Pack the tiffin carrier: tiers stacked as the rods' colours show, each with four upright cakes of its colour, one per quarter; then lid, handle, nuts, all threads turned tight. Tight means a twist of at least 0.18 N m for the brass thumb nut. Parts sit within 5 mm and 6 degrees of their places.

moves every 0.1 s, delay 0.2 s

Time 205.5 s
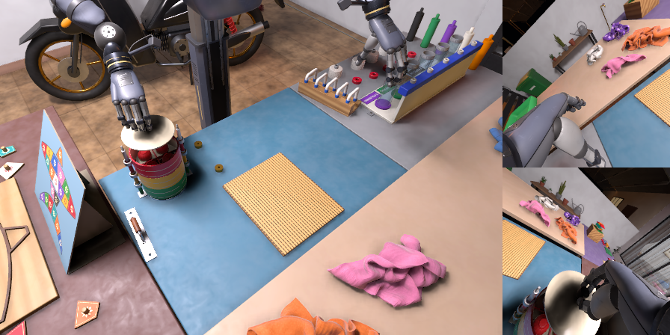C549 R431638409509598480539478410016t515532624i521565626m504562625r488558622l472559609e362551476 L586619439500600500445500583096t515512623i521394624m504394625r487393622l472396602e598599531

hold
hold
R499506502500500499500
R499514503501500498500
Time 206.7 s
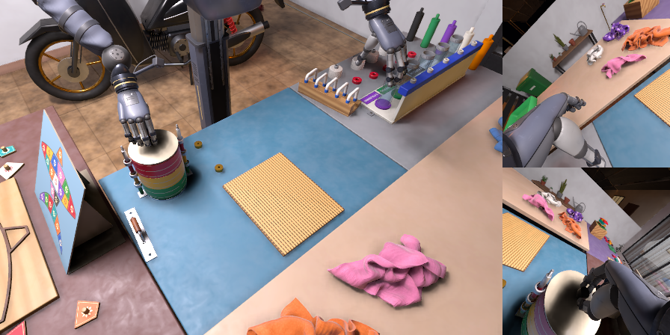C549 R431654410510598481538478410016t514531624i522564625m504561625r488558622l472559609e362561471 L586619439500600500445500583096t515512623i521394624m504394625r487393622l472396602e598599531

hold
hold
Rt503515496
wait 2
Rt501508498i499494499m500498499
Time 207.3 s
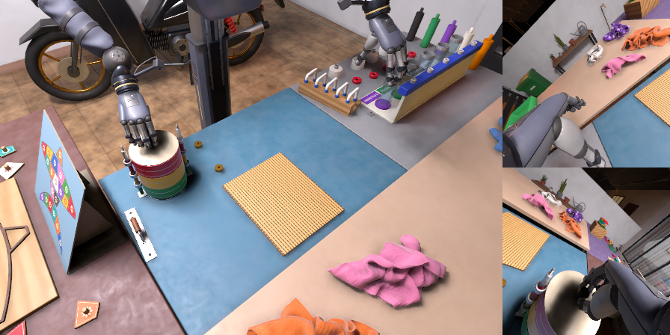C549 R431654410510598481538478410016t514531624i522564625m504562625r488558622l472559609e362562471 L586619439500600500445500583096t515512623i521394624m504394625r487393622l472396602e598599531

Rt499500500i500499500m500501500
R500499500t500499500i500501500m500502500r500502500l500502500
R500498500t500497500i500502500m500503500r500503500l500503500
R500495500t500497500i500504500m500504500r500505500l500505500
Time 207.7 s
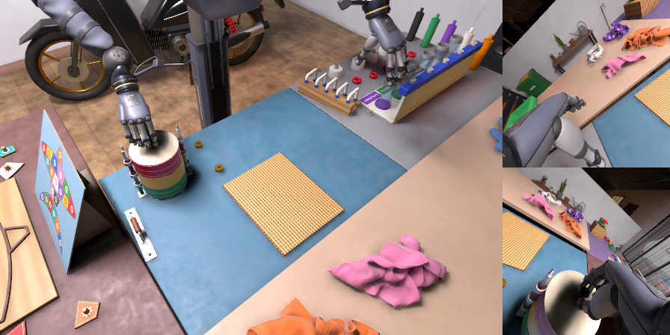C549 R431654410510598481538478410018t515531624i522565626m504562625r488558622l472559609e362562471 L586619439500600500445500583096t515512623i521394624m504394625r487393622l472396602e598599531

R500491500t500494500i500506500m500506500r500510500l500509500
Ri499504500m500505500r500510500l500510500
R500497500l500508500
Rm500502500
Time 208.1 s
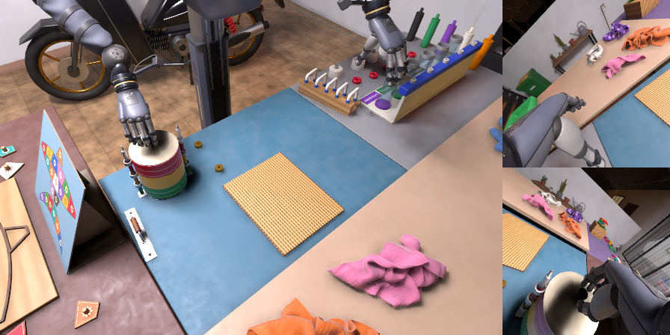C549 R431652410510598481538478410026t514527624i522569626m504567625r488564622l472565609e362561472 L586619439500600500445500583096t515512623i521394624m504394625r487393622l472396602e598599531

Rt501499500r500501500
L500499500
R500495501e500495501 L500495500e500495500
R500487501e500487501 L500487500e500487500
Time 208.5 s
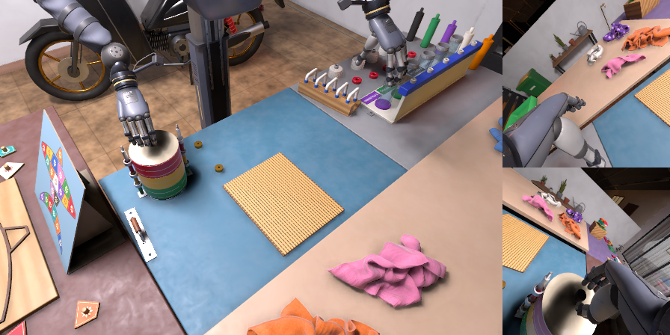C549 R431652409510598481538478410033t515523624i521571626m504571625r488571622l472573609e362560472 L586619439500600500445500583096t515512623i521394624m504394625r487393622l472396602e598599531

R500479500e500480501 L500479501e500480500
R500476500e500477501 L500476501e500478500
R500477500e500478501 L500478501e500479500
R500483500e500482499 L500483500e500482501
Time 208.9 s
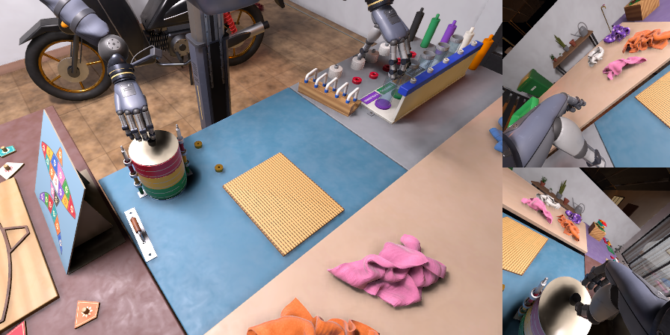C549 R431645410510598481538478410033t515523624i521571626m504571625r488571622l472573609e361555472 L586612439500600500445500583096t515512623i521394624m504394625r487393622l472396602e598594531

R500491500e500490498 L500492500e500489501
hold
hold
hold
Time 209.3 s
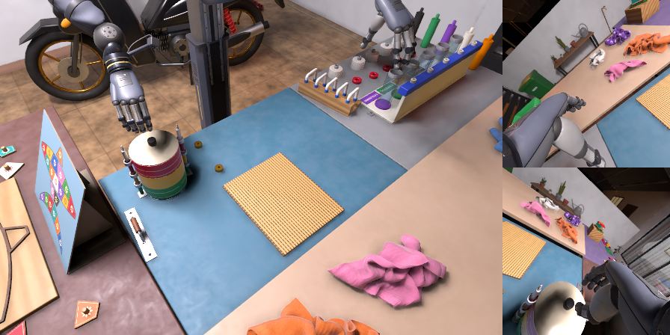C549 R431639410510598481538478410033t515523624i521571626m504571625r488571622l472573609e361548472 L586606439500600500445500583096t515512623i521394624m504394625r487393622l472396602e598587531

hold
R505497495500503500500
R510495489501507500500 L500499500
R515498483502510500500
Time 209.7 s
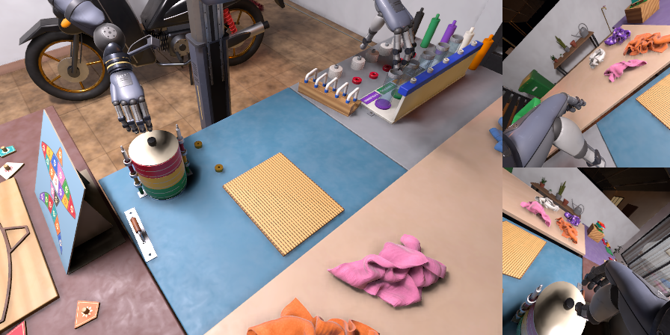C549 R431639409510598481538478410033t515523624i521571626m504571625r488571622l472573609e361548472 L586606439500600500445500583096t515512623i521394624m504394625r487393622l472396602e598587531

R517502478502513501500
R518506474502516501500
R517508473503518501500
R514510473503518501500
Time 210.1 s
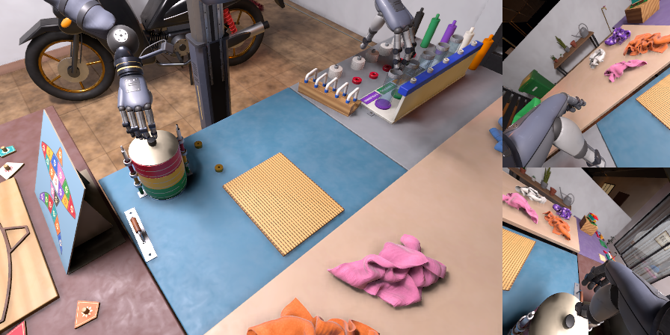C549 R438639402506598482522481404033t515523624i521571626m504571625r488571622l472573609e364555465 L586606439500600500444500583096t515512623i521394624m504394625r487393622l472396602e598587531

R510511474503518501500
R507513475502518500500
R504513475502519500500
R500515476503519500500
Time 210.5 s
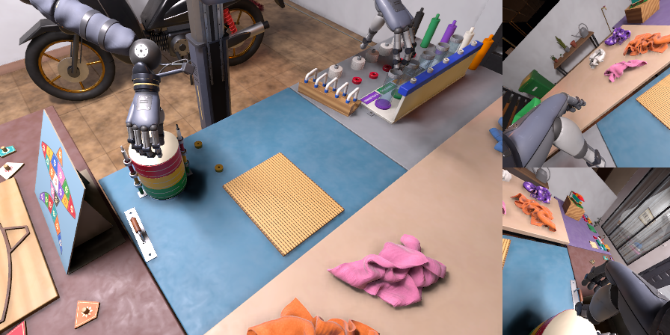C549 R443644390501599486496486401033t515523624i521571626m504571625r488571622l472573609e372570453 L586606439500600500445500583096t515512623i521394624m504394625r487393622l472396602e598587531

R497515476503518500500
R493516477502518500500
R490518478502518499500
R486520479502518499500
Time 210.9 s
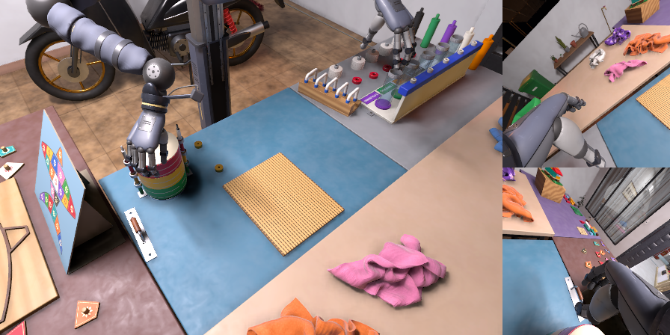C549 R443650380498600491469490406033t515523624i521571626m504571625r488571622l472573609e382580446 L586606439500600500445500583096t515512623i521394624m504394625r487393622l472396602e598587531

R483521479503518499500
R479523480502518499500
R476526481502518499500e516511494
R473531482502517498500e517512494
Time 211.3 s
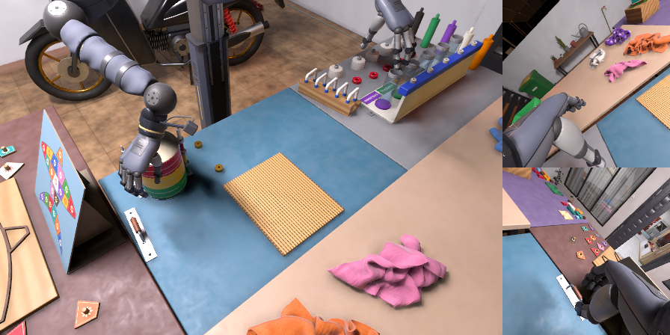C549 R436659370498600495444495417033t515523624i521571626m504571625r488571622l472573609e390587442 L586606439500600500445500583096t515512623i521394624m504394625r487393622l472396602e598587531

R473534483502516498500e519515495
R476535488501513499500
R483533492500509500500
R491526496500505500500
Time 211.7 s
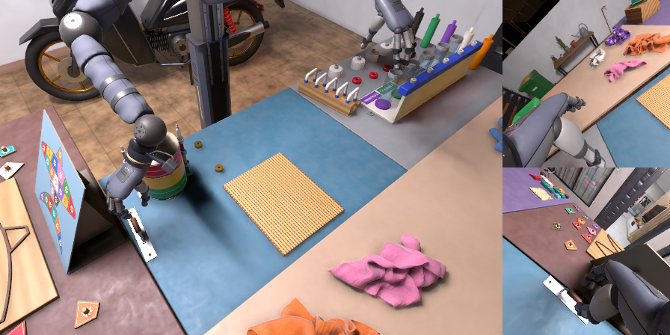C549 R425673363500600499425499434033t515523624i521571626m504571625r488571622l472573609e397593440 L586606439500600500445500583096t515512623i521394624m504394625r487393622l472396602e598587531

R497518499
R500509500
R500504500
hold
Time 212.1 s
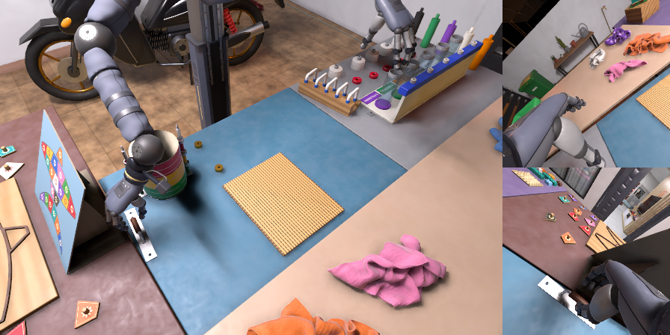C549 R422683361500600500421500439033t515523624i521571626m504571625r488571622l472573609e404599440 L586606439500600500445500583096t515512623i521394624m504394625r487393622l472396602e598587531

hold
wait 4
R500499501
hold
hold
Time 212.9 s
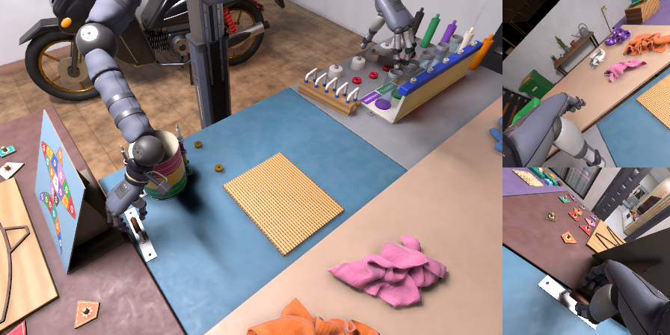C549 R422684361500600500421500438033t515523624i521571626m504571625r488571622l472573609e405600440 L586606439500600500445500583096t515512623i521394624m504394625r487393622l472396602e598587531

R500500500
R500501500t500505500i500494500m500496500r500496500l500495500
R500505500i500493500m500495500r500495500
R500509500t500505500i500493499m500495500r500495500l501495500
R500512500t500505500i500493499m500495500r500495500l501495500
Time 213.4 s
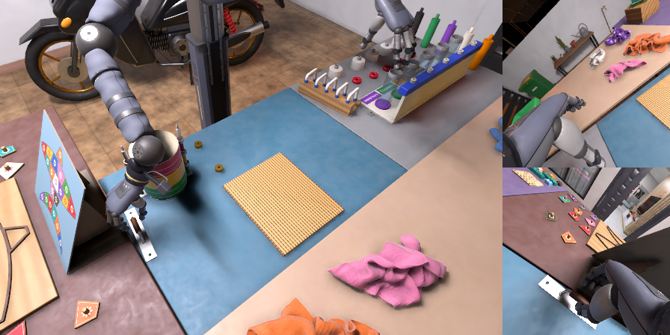C549 R422684361500600500421500439028t515525624i521568626m504569625r488569622l472570609e404600440 L586606439500600500445500583096t515512623i521394624m504394625r487393622l472396602e598587531

R500513500i500494500m500495500r500495500l500495500
R500511500t500504500m500495500r500495500l500495500
R501508500t500504500i500495500m500495500r500495500l500495500
Rt500502500i500500499m500495500r500495500l500495500
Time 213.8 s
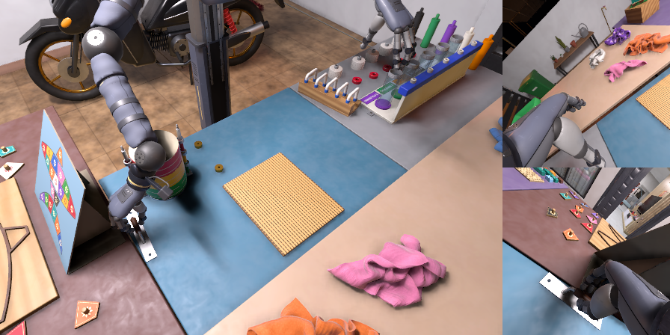C549 R422689361500600500421500438015t515531624i521560626m504562625r488562622l472564609e407602440 L586606439500600500445500583096t515512623i521394624m504394625r487393622l472396602e598587531

Rt499500500i500500499m500495500r500495500l500495500
Rt500502500i500498500m500500499r500494500l500495500
R500501500t501513496i499492498m500498498
Rt502524492i499487496m500496498r500497499
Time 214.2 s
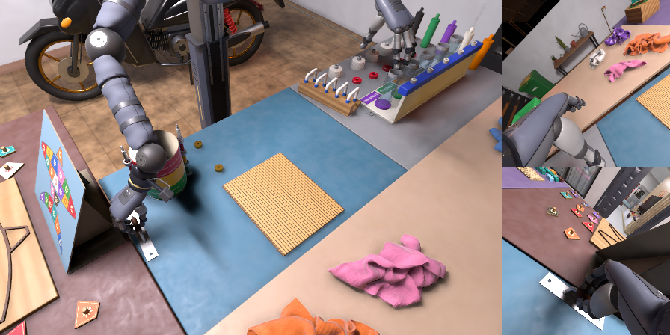C549 R422691361500600500421500438013t515530625i521560625m504558626r488556622l472558609e409603440 L586606439500600500445500583096t515512623i521394624m504394625r487393622l472396602e598587531

Rt503531487i499484493m500493497r500495498
hold
Ri499483494r501495498l500499500
hold
hold
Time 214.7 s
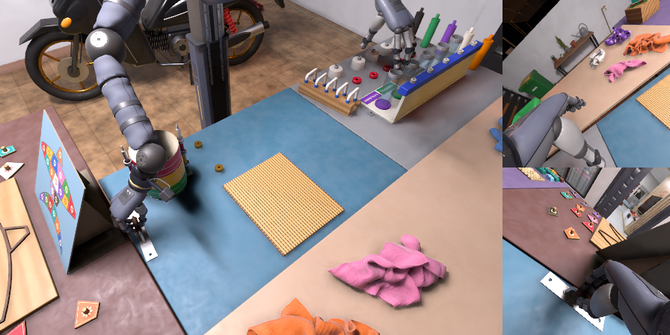C549 R422691361500600500421500438010t516533624i521558625m504557624r487555622l472555609e409603440 L586606439500600500445500583096t515512623i521394624m504394625r487393622l472396602e598587531

R499490500i499483493
R500479500500499500500
R501467502500495500500
R503461505500490500500e470475502
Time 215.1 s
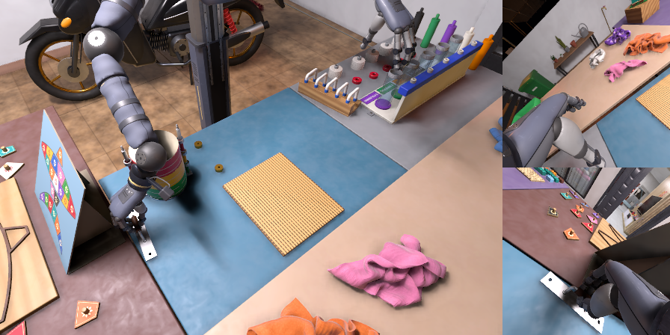C549 R422688361500600500421499438010t516533624i521559626m504557625r488554622l472554609e408603440 L586606439500600500445500583096t515512623i521394624m504394625r487393622l472396602e598587531

R504462508500486500500
R506467509501483500500
R507472509501481499500t501528488i498482492
R506475509500481499500
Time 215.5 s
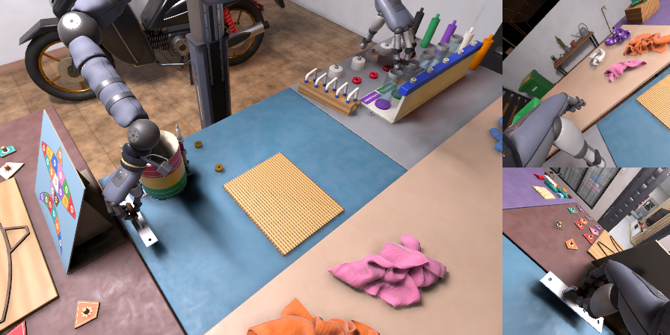C549 R423673364499600499432499426010t516533624i522559626m504557625r488554622l472554609e396594441 L586606439500600500445500583096t515512623i521394624m504394625r487393622l472396602e598587531

R506478510500482500500
R506479511500482500500
R506480511500481500500
R506480511500481500500
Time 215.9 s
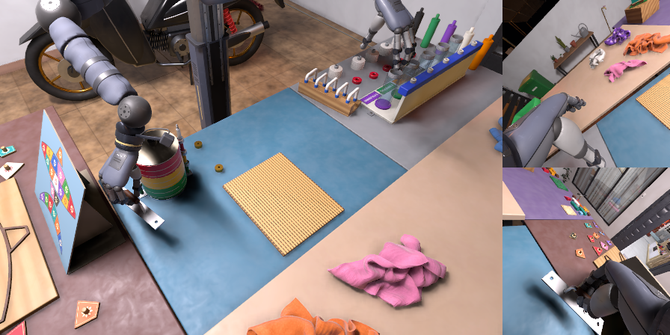C549 R426663368500600500455499410009t516534624i519559626m503557624r488553622l472554609e386585444 L586606439500600500445500583096t515512623i521394624m504394625r487393622l472396602e598587531

R506481512500482500500
R506481512501482499500
R505482512501482499500
R505481512500482500500t500527489i501481492
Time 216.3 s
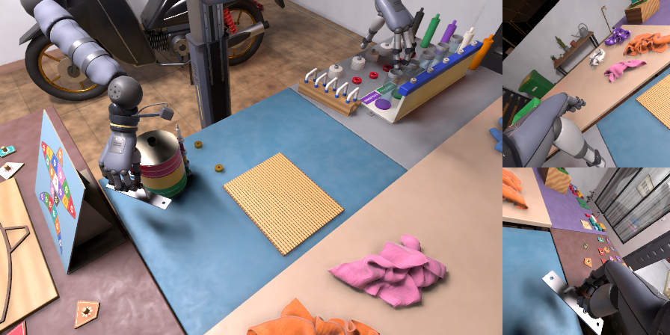C549 R428655373500600499482499402009t516534624i519559626m503557624r488553622l472554609e378578449 L586606439500600500445500583096t515512623i521394624m504394625r487393622l472396602e598587531

R505482514500481500500
R506482515500481500500
R505482516500482500500
R505482517500482500500
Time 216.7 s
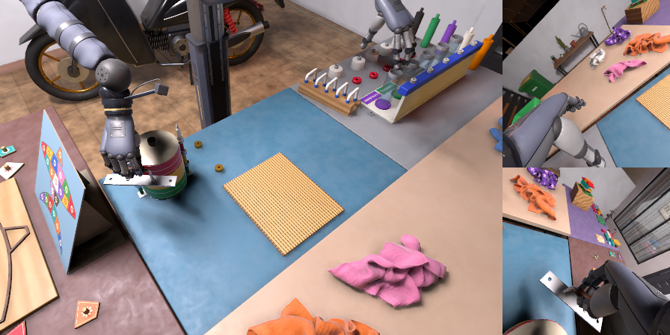C549 R431647378500600500510500401010t516533624i523558626m504557624r488554622l472554609e373570453 L586606439500600500445500583096t515512623i521394624m504394625r487393622l472396602e598587531

R505481518500482500500
R505481520500481499500
R504481523501481499500
R504480527501482500500
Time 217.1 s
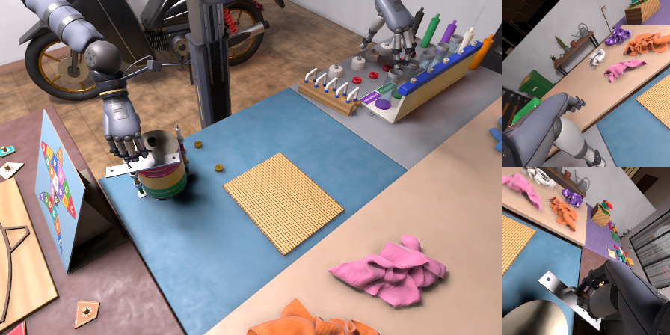C549 R433639386500600499537499407010t516533624i523558626m504557624r488554622l472554609e368563458 L586606439500600500445500583096t515512623i521394624m504394625r487393622l472396602e598587531

R503480532500483500500
R502482536500484500500e490479523
R500490535500489500500
R499498529501494500500
